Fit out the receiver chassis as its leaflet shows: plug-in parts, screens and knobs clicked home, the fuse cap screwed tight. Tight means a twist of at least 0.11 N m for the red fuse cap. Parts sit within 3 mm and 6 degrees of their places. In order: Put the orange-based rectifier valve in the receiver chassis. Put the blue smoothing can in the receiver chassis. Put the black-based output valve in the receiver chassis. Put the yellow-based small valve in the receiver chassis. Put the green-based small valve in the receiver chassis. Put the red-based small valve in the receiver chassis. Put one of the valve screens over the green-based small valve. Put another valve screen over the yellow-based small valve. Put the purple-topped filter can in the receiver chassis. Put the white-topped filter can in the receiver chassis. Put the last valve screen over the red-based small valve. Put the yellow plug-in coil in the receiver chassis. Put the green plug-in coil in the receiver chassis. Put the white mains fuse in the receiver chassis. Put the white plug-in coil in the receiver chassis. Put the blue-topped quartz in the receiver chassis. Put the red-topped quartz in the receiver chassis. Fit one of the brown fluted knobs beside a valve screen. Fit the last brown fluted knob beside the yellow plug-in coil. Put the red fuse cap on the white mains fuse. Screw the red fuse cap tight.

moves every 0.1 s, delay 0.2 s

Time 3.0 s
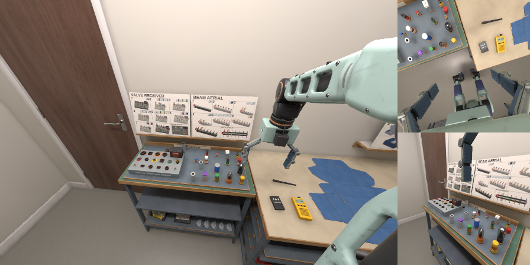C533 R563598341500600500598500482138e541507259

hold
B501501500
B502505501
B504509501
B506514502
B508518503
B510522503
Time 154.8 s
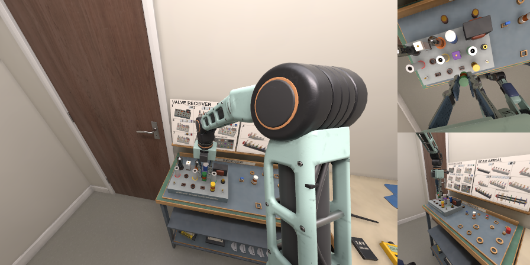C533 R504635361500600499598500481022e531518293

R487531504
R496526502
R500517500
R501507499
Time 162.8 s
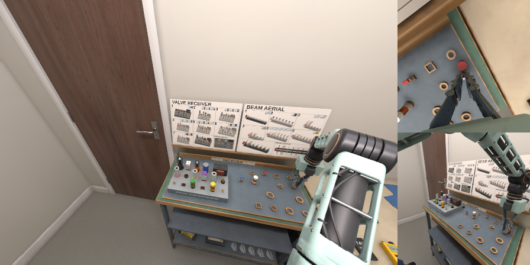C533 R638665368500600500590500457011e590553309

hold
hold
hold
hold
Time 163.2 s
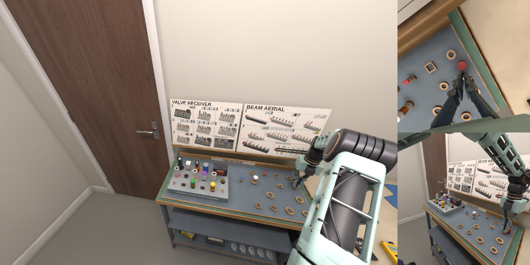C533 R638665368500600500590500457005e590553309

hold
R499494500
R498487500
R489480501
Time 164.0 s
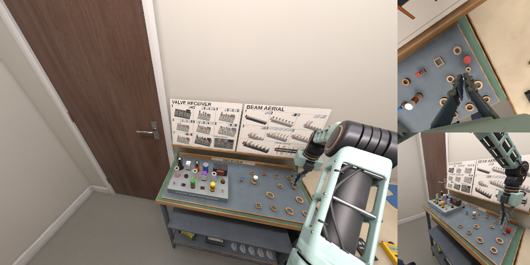C533 R629655369500600500590500457005e583544306

R446490501
R447492501
R447493502
R447493502
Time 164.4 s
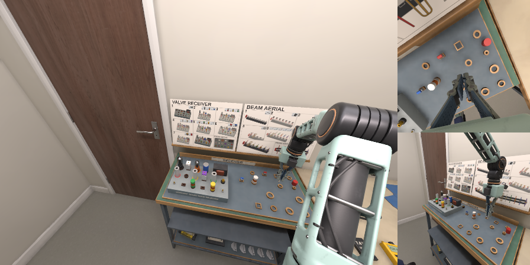C533 R609651369501600500590500457005e574535305

R445493502
R445493501
R447493501
R446492502
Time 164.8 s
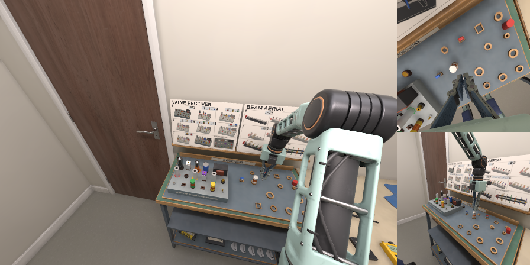C533 R583648370501600500590500457005e560527302

R447492502
R447493502
R447493501
R448493501
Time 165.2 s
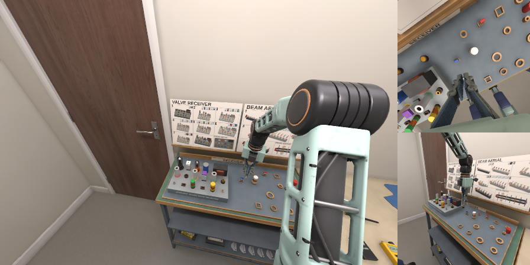C533 R559644371500600500590500457005e549523301

R450495501
R458501502
R471508501
R485511501
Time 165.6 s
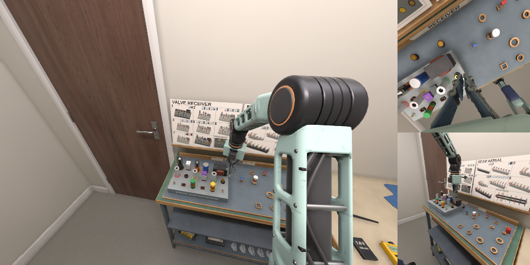C533 R540642371500600500590500457005e542522300

R495511500
R500507500
hold
hold
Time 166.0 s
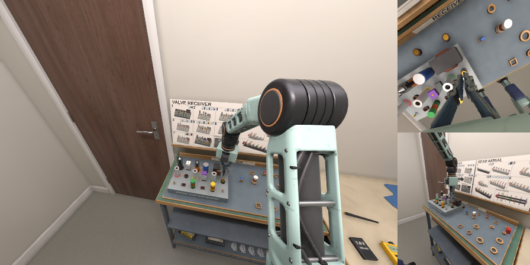C533 R534647371500600500590500457005e539524302

R500500500
R501503500
R501505500
R501506500
R500506499
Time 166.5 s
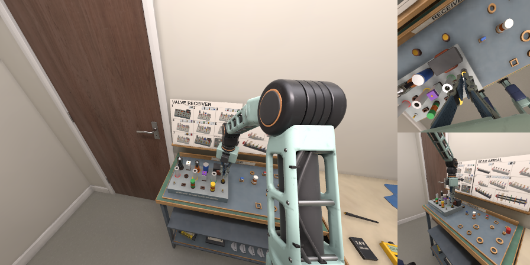C533 R535648371500600500590500457005e539524303

R500506499
R500506500
R500506500
R500505500
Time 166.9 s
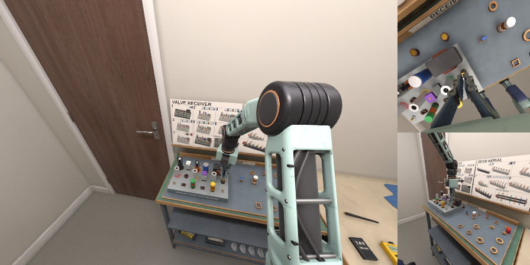C533 R535651371500600500590500457005e539525304

R500505500
R500505500
R500506500
R500505500
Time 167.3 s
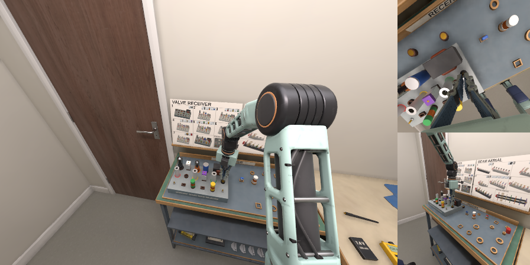C533 R535653371500600500590500457005e539526305

R500504500
hold
hold
R500501500
R500500500500500500510
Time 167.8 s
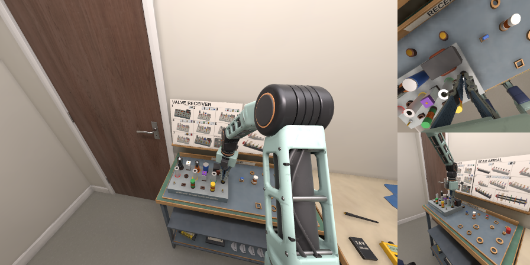C533 R534654371500600500590500457005e539526306

R500500500500500500508
hold
hold
hold
hold
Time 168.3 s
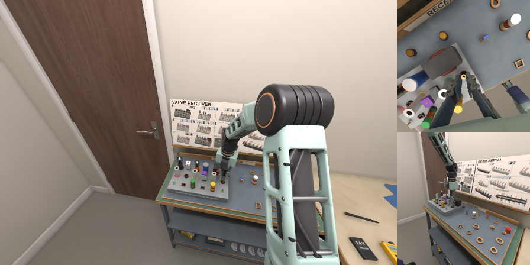C533 R534654371500600500590500457014e539526306

R501492500
R504484501
R512477502500501500500
R522475503500503500527
R532479504500508500500
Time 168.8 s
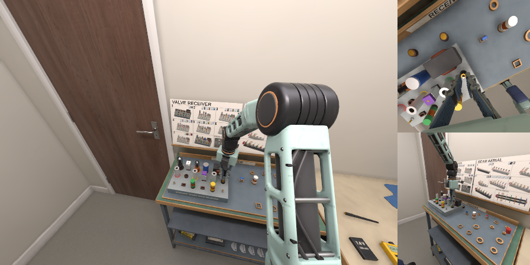C533 R535651371500600500590500457014e540525304

R541484506500514500500
R545493507500517500500e517503502
R547498507500517500500
R548502507500517500500
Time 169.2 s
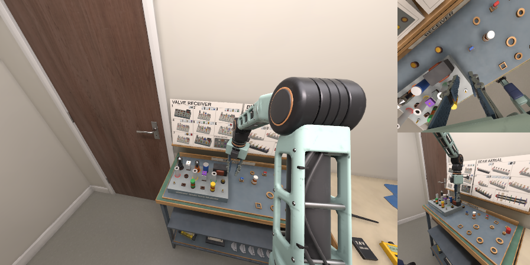C533 R548642373500600500584500446035e544523301

R548505507500518500500
R545512507500517499500
R541517506500514499500
R531523505500508500500
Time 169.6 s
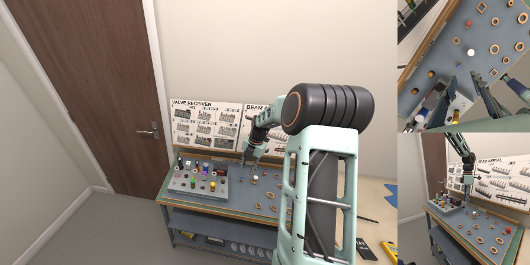C533 R572643376499600500565500424041e553528305

R521526503
R510522502
R503514501501500499500
R500507500
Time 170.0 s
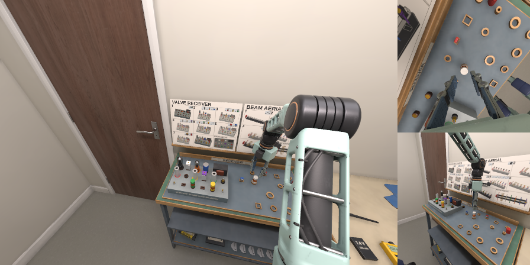C533 R583653378499600499556500417041e558534311

hold
hold
hold
R500506500
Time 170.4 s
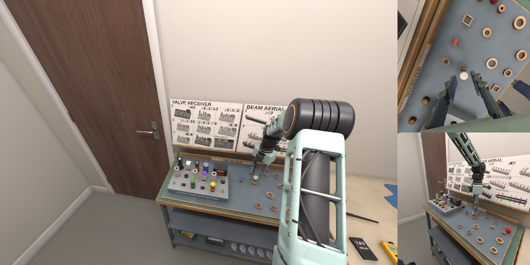C533 R584655378500600500556500417041e558535312

R501513500
R501518500
R500518500500500500491
R500514500
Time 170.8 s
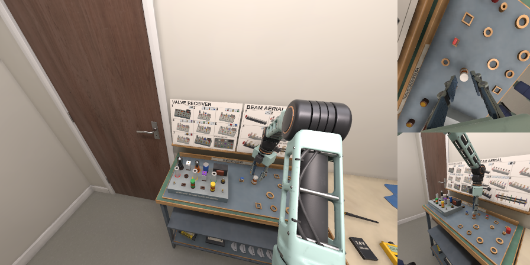C533 R584659378500600500556500417041e559536313

R499509499
R500504500
R500501500
hold
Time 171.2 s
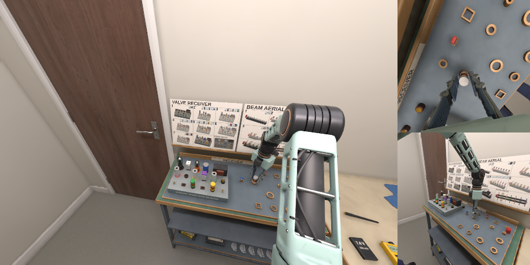C533 R584664378500600500556500417032e560539315

R500500500500500500481
R500500500
hold
hold
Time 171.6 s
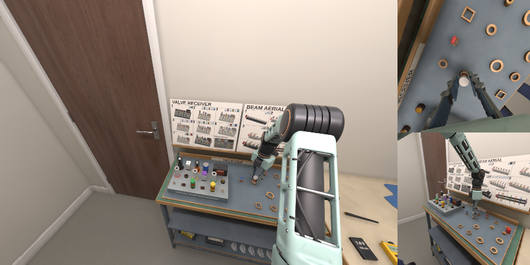C533 R584664378500600500556500417023e560539315

hold
hold
hold
hold
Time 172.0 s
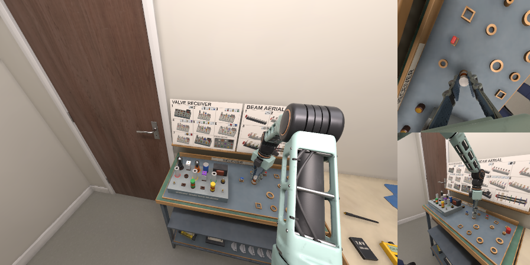C533 R584664378500600500556500417022e560539315

R500493500
R500485500
R499475500
R497468500
R489465501
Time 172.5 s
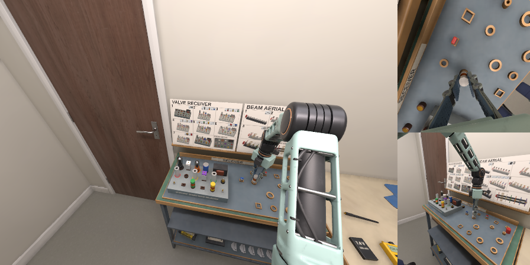C533 R584660378500600500556500417022e559536313

R479467501
R467472501
R457476501
R451481502
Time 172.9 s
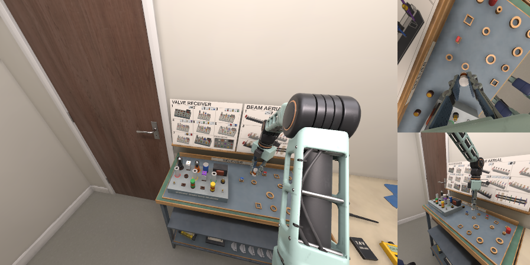C533 R577646378500600501556500417022e553529307

R447485501
R446489501
R446491502
R445492502
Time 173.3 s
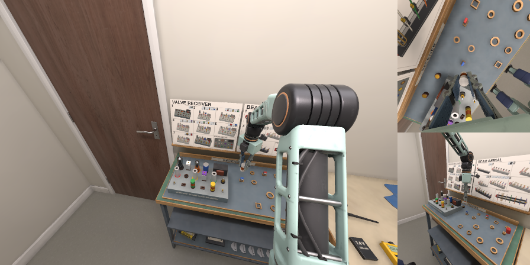C533 R556638379500600500556500417022e543525303

R445492502
R446492502
R447492502
R445493501
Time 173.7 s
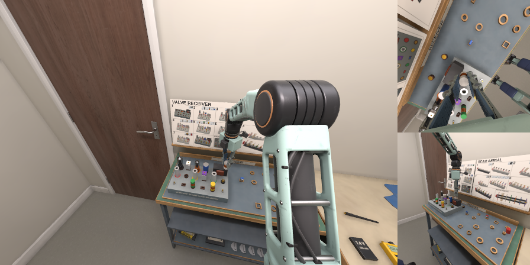C533 R535635380500600500556500417022e536524302

R444493501
R446495502
R447498502
R447504502
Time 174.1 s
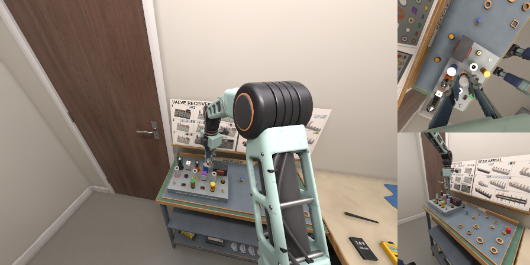C533 R509631380500600500556500417022e525525303

R451509501
R461518501
R474525501
R487531501
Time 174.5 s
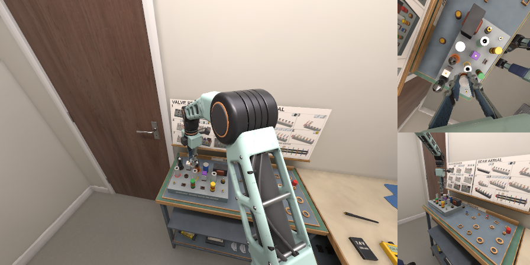C533 R487634381500600500556500417022e515531307

R496533500e498512512
R500526500
R500516500
hold
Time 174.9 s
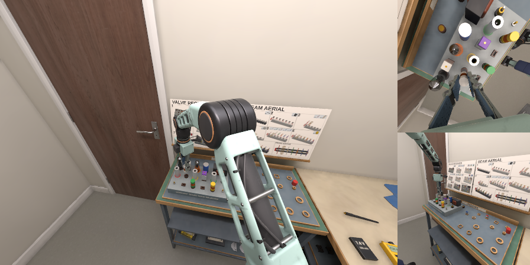C533 R482647381500600500556500417022e513536311

R500502500
hold
R501500500
hold
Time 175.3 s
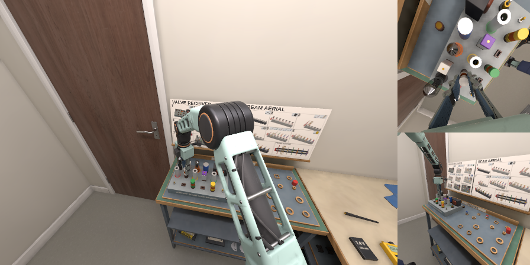C533 R482650381500600500557500417022e513537312

R500502500
R500505499
R500508499
R501509500
R500509500
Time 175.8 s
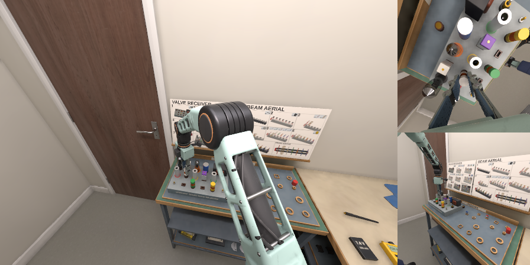C533 R482651381500600500556500417022e513537312

R500509500
R500511500
R500515500
hold
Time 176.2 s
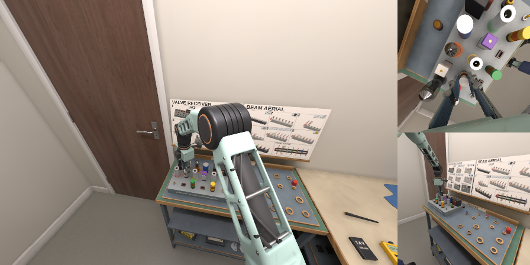C533 R482653382499600501556501417022e512538314

hold
R501507500
R501500500
R501499500
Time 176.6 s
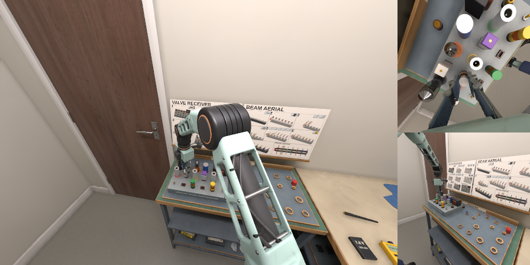C533 R481653382499600501556501417022e512538314

hold
hold
R500499500499500499510
R500500500
hold
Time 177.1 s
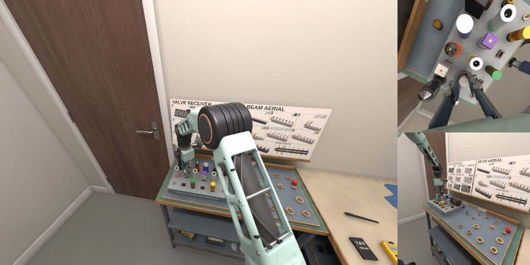C533 R482653381499600501556501417022e512538313

R500501499500500500500
hold
hold
hold
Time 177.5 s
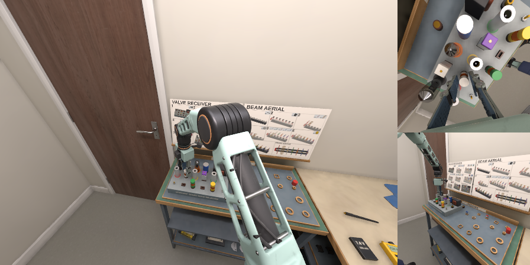C533 R482653381500600500556500417032e512538313

hold
R500492500
R500484500
R501474500
R505470500
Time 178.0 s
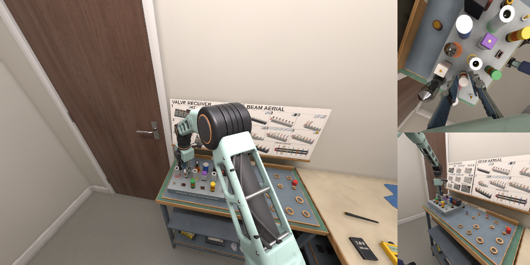C533 R482651381500600500556500417032e513536311

R517474500500501500500
R530481501500503500500
R542490501499508500500
R549496501499512500494
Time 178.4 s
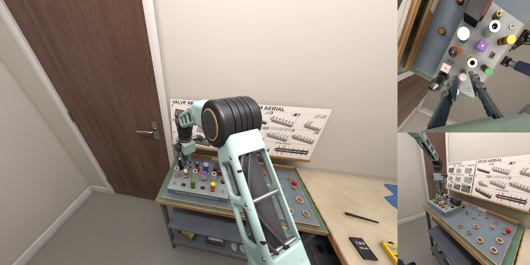C533 R487640381500600501556501417032e517531307

R553501500500515500500
R554502500500517500500
R553503500500517500500
R551503501500517500500
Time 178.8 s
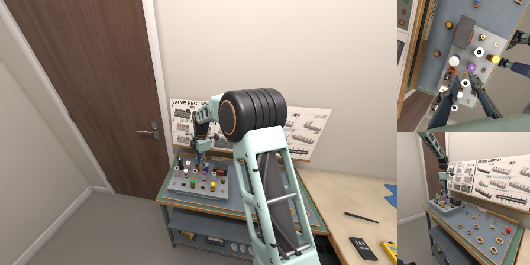C533 R505638381500600500542501409026e523528306

R554503501499518499500
R553503501500517499500
R552506500500516499500
R551507500500516500500
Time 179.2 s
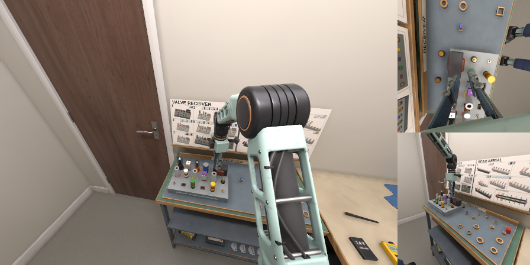C533 R531640382500600500513500401026e532526306

R550511501500516500500
R549514501500515499500
R541520500500510499500
R532526500500505500500
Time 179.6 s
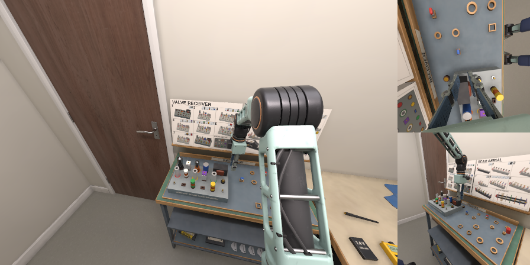C533 R551643381499600500492500400026e538528308

R520531500500502500500
R509531500
R502523500
R501515500
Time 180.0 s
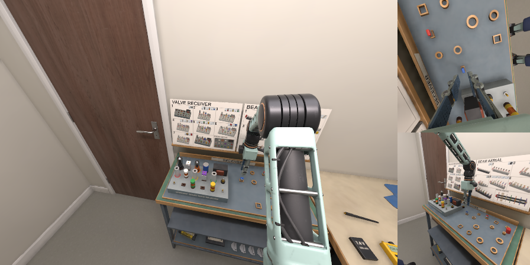C533 R565655381499600500481499402026e544535315

R500507500
hold
hold
hold
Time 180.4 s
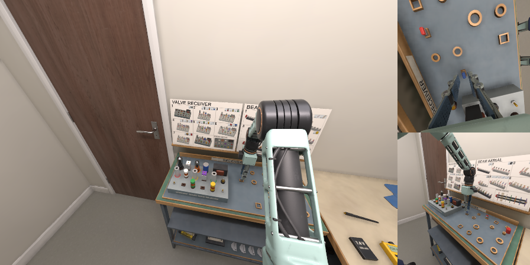C533 R566661381500600500481500402026e545537316

R500509500
R500518500500500500491
R500520500
R500514500
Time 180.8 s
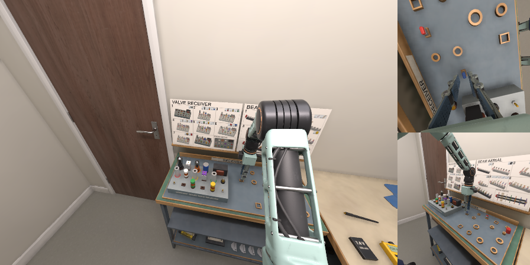C533 R566663381500600500482500402026e545539318

R500507500
hold
hold
R500500500500500500483
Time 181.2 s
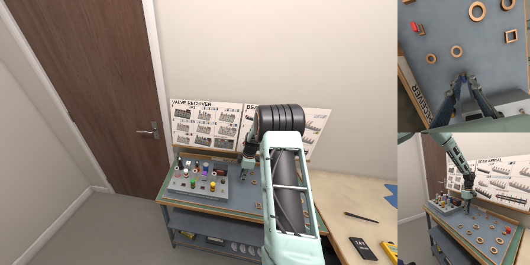C533 R566669381500600500482500402017e545541320

hold
hold
hold
hold
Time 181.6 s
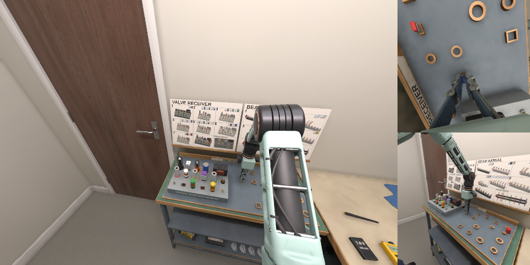C533 R566669382500600500482500402009e545541320

hold
hold
hold
R500494500
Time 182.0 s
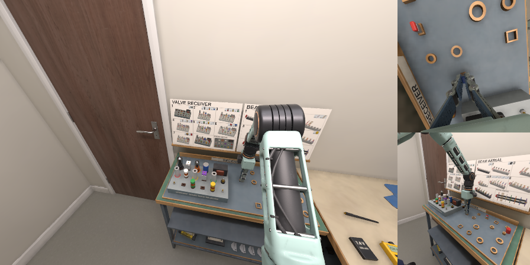C533 R566669382500600500482500402009e545541320

R500486500
R498476499e500487489
R494470498
R486467495
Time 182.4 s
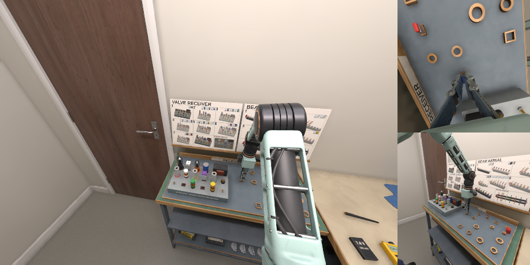C533 R566665381500600500482500402009e545538317

R477468492
R467470489
R461474486
R455477486
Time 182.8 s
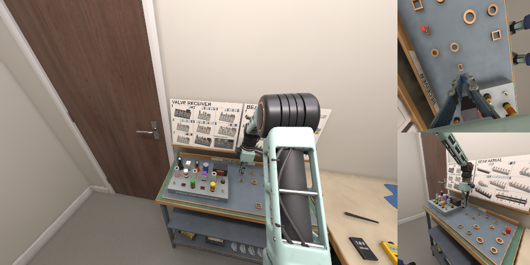C533 R558651379500600500481500402009e540529309

R453481485
R454484485
R452486484
R452489484
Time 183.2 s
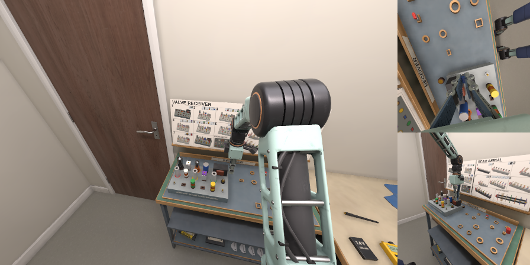C533 R539641372500600500482500402009e531522299

R452492484
R454498484
R457504486
R468515490500500500500
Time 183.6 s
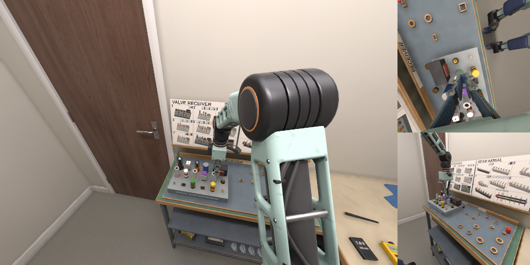C533 R518637366500600500482500402009e525519293

R479524493
R489530496
R497530499
R500524500
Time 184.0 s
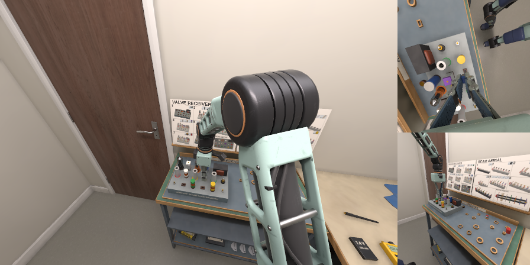C533 R506645361501600500482500402009e519521295

R500515500
R500507500
hold
hold
